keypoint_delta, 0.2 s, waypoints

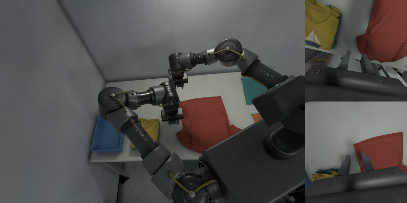R 48 868 676, 5 99 14, 100 -6 6, 34. L -1 857 418, 6 100 0, 100 -6 6, 34. Base. Camera 1074, -12 83 55, 99 14 0

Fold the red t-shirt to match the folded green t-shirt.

R500510500 L500511500
